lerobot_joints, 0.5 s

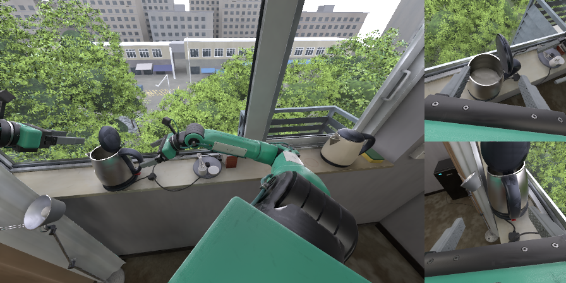R joints 19 61 -17 125 -113 44 3, 583 -262 206, 70 57 -43, 63 -78 -2, 110. L joints 65 -1 -29 74 -117 85 -27, 728 -93 319, 21 -76 -62, -96 -27 0, 84. Torso joints 712. Camera 109 -70 616, 49 -62 -61, -78 -62 0
{"right_j1.pos": 19.0, "right_j2.pos": 60.7, "right_j3.pos": -17.4, "right_j4.pos": 124.8, "right_j5.pos": -113.1, "right_j6.pos": 43.9, "right_j7.pos": 3.1, "right_grip.pos": 100, "left_j1.pos": 65.5, "left_j2.pos": -0.7, "left_j3.pos": -28.7, "left_j4.pos": 73.7, "left_j5.pos": -117.2, "left_j6.pos": 85.4, "left_j7.pos": -27.4, "left_grip.pos": 76, "t1.pos": 711.9}

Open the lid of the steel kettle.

{"right_j1.pos": 19.1, "right_j2.pos": 60.8, "right_j3.pos": -17.4, "right_j4.pos": 124.8, "right_j5.pos": -112.9, "right_j6.pos": 43.9, "right_j7.pos": 3.1, "right_grip.pos": 100, "left_j1.pos": 64.1, "left_j2.pos": 3.4, "left_j3.pos": -27.0, "left_j4.pos": 78.8, "left_j5.pos": -114.4, "left_j6.pos": 88.7, "left_j7.pos": -26.9, "left_grip.pos": 100, "t1.pos": 710.9}
